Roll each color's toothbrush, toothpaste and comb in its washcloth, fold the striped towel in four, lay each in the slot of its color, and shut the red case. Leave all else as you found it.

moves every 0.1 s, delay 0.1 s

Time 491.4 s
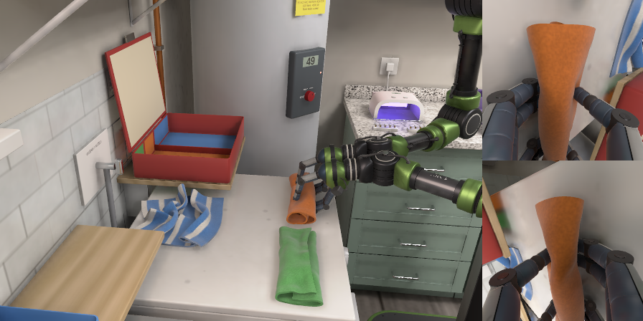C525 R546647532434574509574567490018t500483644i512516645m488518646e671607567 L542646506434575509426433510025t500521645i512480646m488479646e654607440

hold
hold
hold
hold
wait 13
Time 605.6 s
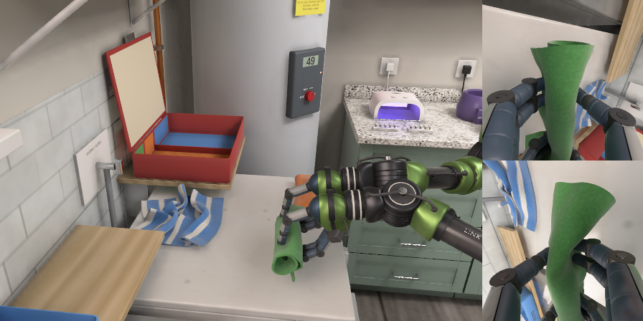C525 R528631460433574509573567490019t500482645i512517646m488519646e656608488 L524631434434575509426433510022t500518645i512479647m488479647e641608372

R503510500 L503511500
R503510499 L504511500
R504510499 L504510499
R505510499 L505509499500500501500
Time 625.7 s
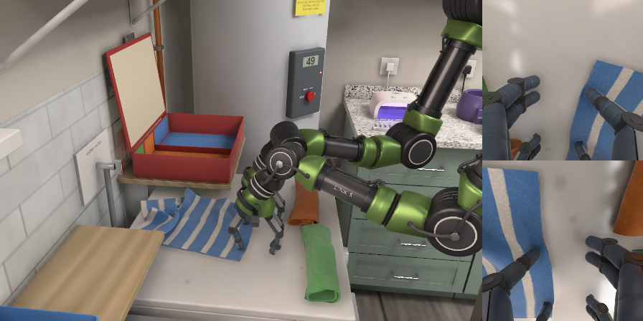C525 R513649486506600499599494486059t500462646i512537647m488537647e610604506 L509649459506600499401506514058t500538646i512463647m488463647e600604416

R510502495 L511502495t500499499
R509502496 L509502496
R507502497t500501500 L507502497
hold
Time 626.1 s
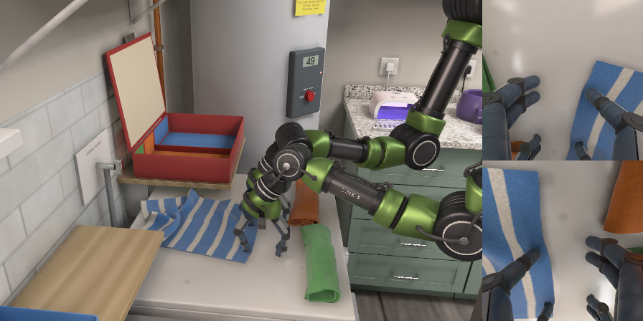C525 R516649485506600499599494486059t500462646i512537647m488537647e612604506 L512649457506600499401506513058t500538645i512463647m488463647e602605415

Rt500501499
hold
Lt500500501
hold
R501500500m500499500 L501500500
R500496502t500504500i500497499m500497499 L499496500t500496500i500503500m500503500
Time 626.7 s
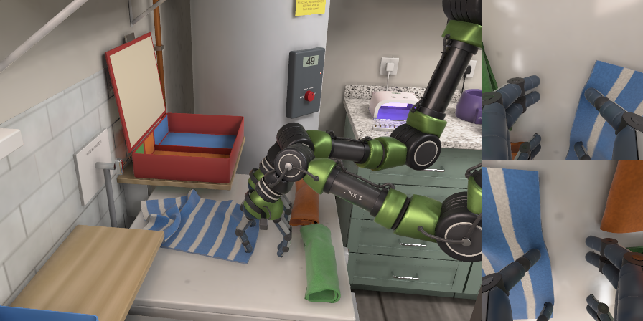C525 R516649484506600499599494486058t500462645i512537647m488537647e612604506 L513649457506600499401506513058t500538646i512463647m488463647e603605415

R498491504t500503501i500497500m500497500 L496492499500501500500t500497500
R496489506500499500500 L494489499t500497500
R495490507t500502500i500497500m500497500 L493489499t500497500i500503500m500503500
R495493510t500502500i500498500m500498500 L491492499500500501500
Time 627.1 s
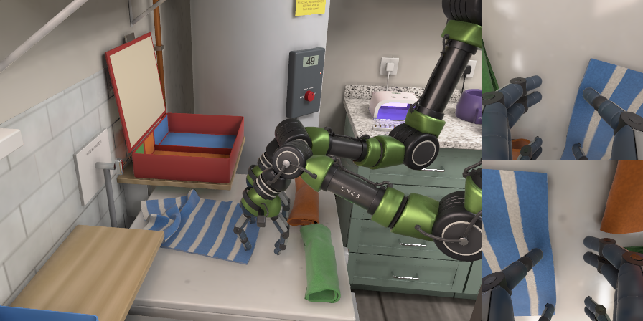C525 R515647486507600499599493487052t500465645i512534647m488534647e611604507 L511647457506600499401506514052t500535646i512466647m488466647e601605415

R494496513501500501500t500506499i500496499m500496499 L489496499t500494499i500504499m500504499
R492498517501500502500t500504500i500495500m500495500 L487499499500500502500t500499500i500501500m500501500
R491499520501500503500i500497500m500497500 L485499499500500502500t500496500i500503500m500503500
R490499522t500502501i500498501m500498501 L485499499500500502500
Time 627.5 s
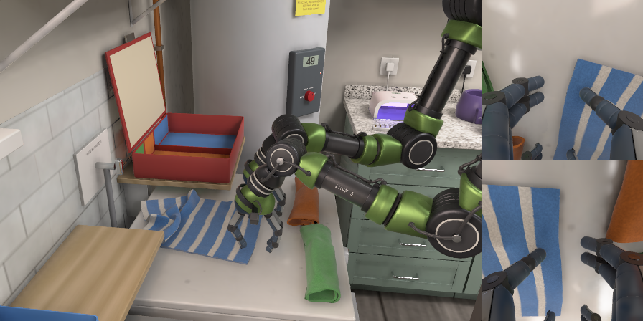C525 R512646491505600500599495487043t500470645i512530646m488530646e610604508 L506646456505600499401505514046t500531645i512468646m488468646e598604416

R491499523500500502500t500504500i500496500m500496500 L484499499500500503500t500495500i500505500m500505500
R491499522500500502500t500505500i500495500m500495500 L485499499t500495500i500505500m500505500
R493500520500500503500t500505500i500495500m500495500 L486499499500500502500t500495500m500505500
R494500516t500504500i500495500m500495500 L490500499500500502500t500496500i500504500m500504500
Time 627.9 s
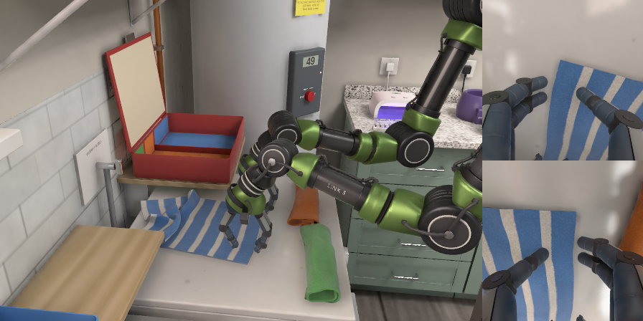C525 R508646499502600500599498487034t500475645i512526647m488525647e609604510 L501646456502600499401502514034t500525645i512474646m488474646e594603417

R496500512t500501500i500499500m500499500 L492500499t500497500i500504500m500504500
R498500508t500505499i500496499m500496499 L496501499i500504500m500504500
R500502505t500501500i500499500m500499500 L497502499t500497499i500502500m500502500
R501504502t500503499i500497499m500497499 L499504499t500499500i500502500m500502500
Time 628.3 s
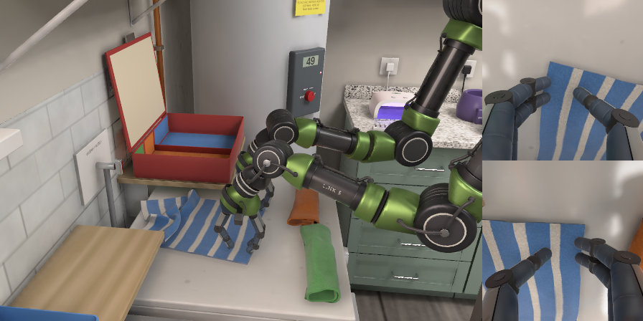C525 R507646503501600500599499487027t500479645i512522646m488522646e609604510 L498646456501600499401501514027t500522645i512478646m488478646e593602418

R501506501t500500501i500498500m500499500 L499506499t500498500
R501508501t500502500i500499500m500499500 L500508500t500501500
R501509501t500505499i500497500m500497500 L501509500t500498500i500502500m500502500
Rt500499500i500500501m500500501 L501506500t500501500i500501500m500500501
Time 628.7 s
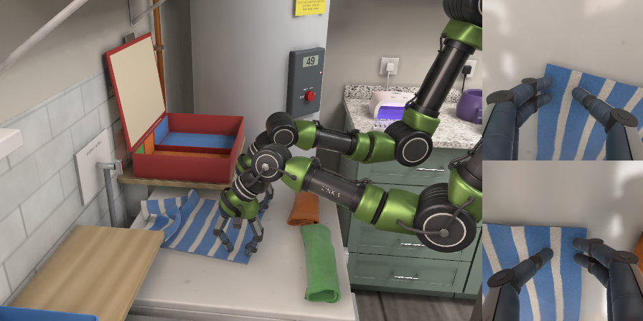C525 R507649503501600500599499487023t500481645i512520646m488520646e609604511 L498649456501600499401501514025t500521645i512479646m488480646e593602418

R501503500
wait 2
Rt500498501i500501500 L501501500t500501501
R501501500 Lm500499500
Rt500498501m500501500 L501502500
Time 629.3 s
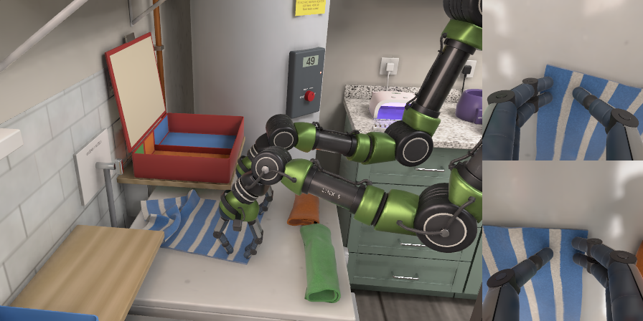C525 R507650503501600500599499487025t500479645i512520646m488520647e609604511 L498650456501600499401501514025t500522646i512480646m488480647e593602418

R501502500
Lm500499500
hold
Rt500502500i500499500m500499500 Lt500497499m500501499
Rt500506498i500496499m500496499 L501502499t500494498i500503499m500504499
R501502500t500507498i500495499m500495499 Lt500492498i500505499m500505499
Lt500494498m500505499
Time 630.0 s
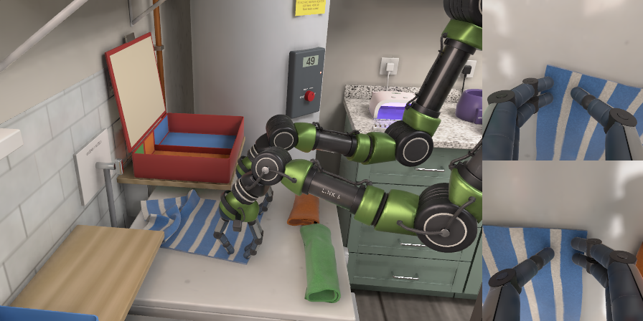C525 R507650503501600500599499487017t500483644i512517646m488517646e609604511 L498650456501600500401501514018t500517644i512482645m488482646e593602418

hold
Rt500500501 L501502500t500499500m500502500
R501502500t500499501i500500501m500500501 Lt500501501i500500501m500500501
Rt500498501i500501501 Lt500502501i500499501m500499501
Lt500502501
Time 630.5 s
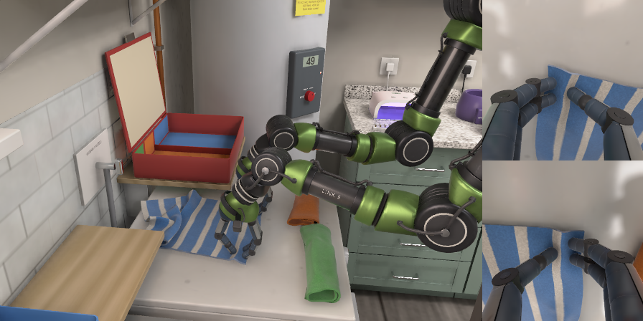C525 R507650503501600500599499487014t500485644i512515646m488516646e609604511 L498650456501600499401501514013t500515644i512484646m488485645e593602418

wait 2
Rt500498501m500501501 Lt500502501m500498501
Rt500499500m500499500 Lt500501501m500499501
Rt500503499i500498499m500497499 Lt500497499i500502500m500501500
Rt500504499i500497499 Lt500494498i500505499m500504499
R501501500m500497499 Lt500494498
R501501500t500506498i500495499m500495499 Lt500492497i500507498m500506498
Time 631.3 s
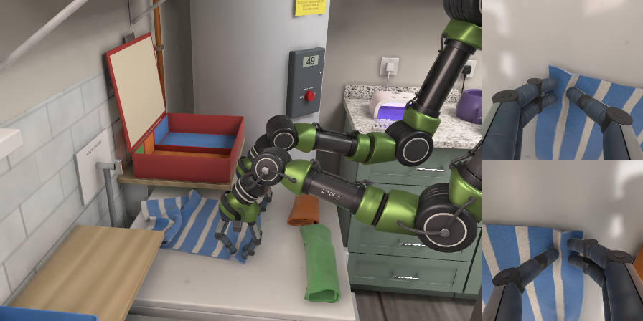C525 R507650503501600500599499487009t500488644i512513645m488514645e609604511 L498650456501600499401501514007t500511643i512486645m488487645e593602418

Rt500507497i500494498m500494498 Lm500505499
R501502499t500509496i500492498m500492497 L501502499t500493497i500507498m500506498
Rm500493498 Lt500494498
Rt500506498i500495499 Lm500505499
Ri500496499 Lt500495499i500504499
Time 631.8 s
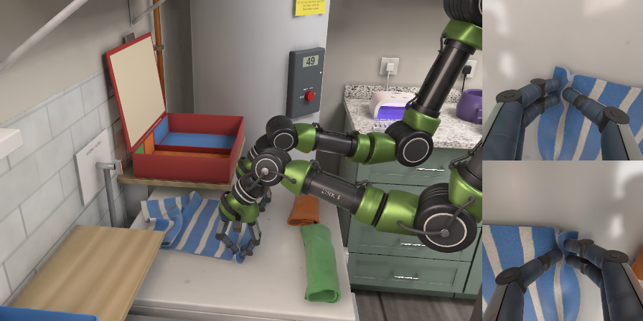C525 R507650503501600500599499487001t500491642i512509644m488510644e609604511 L498650456501600500401501514001t500508642i512490645m488490644e593602418

R501502500m500495499 L501502500t500496499m500504499
Rt500505499i500497499m500496499 Lm500504499
Rt500507497i500495498m500493498 Lt500494497i500506498m500506498
Rt500508497
Rt500509496i500493498m500492497 Lt500492496i500508497m500508497
Lt500491496
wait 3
Rm500491497
hold
hold
Rt500510496
hold
Ri500493497
hold
hold
R500497500500500501500 L503497499500500501500
R499492500501500502500 L504492498501500502500
R498487500501501503500 L505487498
